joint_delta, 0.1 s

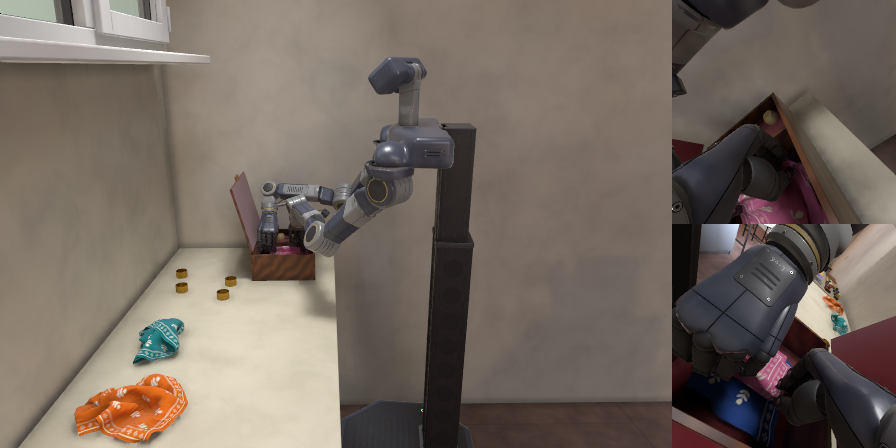R joints 40 55 -51 49 77 -98 -99, 527 -275 865, 0 1 -100, -14 99 1, 0, tips 16 38 124, 21 51 126, 4 45 125, -12 47 122, -27 81 110. L joints -34 53 -40 48 44 -58 -23, 411 -295 865, 0 -1 -100, -14 99 -1, 0, tips 17 -42 122, 20 -56 124, 4 -48 126, -12 -47 121, -28 -49 109. Torso joints 614. Base. Camera 71 1565 1542, 11 -95 -29, -99 -11 0

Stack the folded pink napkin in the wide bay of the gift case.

R500500500499500500499500t503525488i498487494m500499496r499505500l500496500 L500500500501500500501500t501480490i500510496m501505495r499495500l499496500 B500500500
